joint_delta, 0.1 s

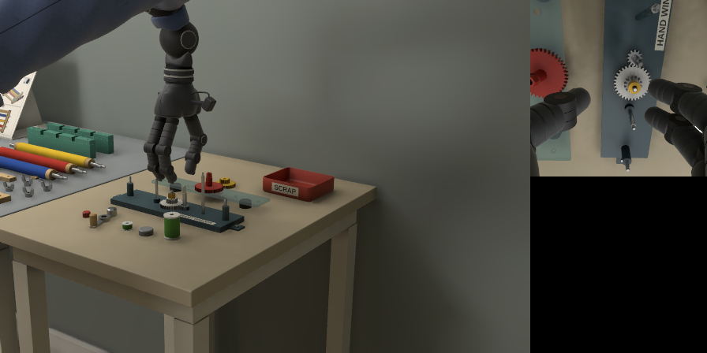R joints 124 26 -120 109 -69 26 -19, 711 -101 89, -4 -2 -100, -99 -15 4, 54, tips 0 -39 177, 15 38 178, -15 38 178. Torso joints 548. Base. Camera -244 -1187 506, 72 64 -29, 67 -74 2

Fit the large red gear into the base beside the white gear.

R496483495437494510457515t500492499i500508500m500508500 B500500500
